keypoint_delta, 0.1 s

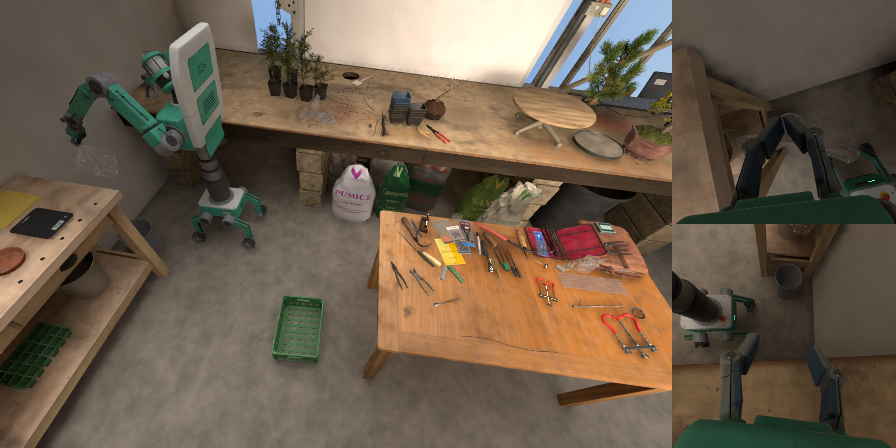R -1229 1042 1916, -18 85 -50, -94 0 35, 59. L -1492 1097 1430, -50 86 6, 24 7 97, 3. Base. Camera 2086, 5 78 63, 100 -6 0

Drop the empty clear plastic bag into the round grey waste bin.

R500500500 L503554498499502486502502495 B500500500
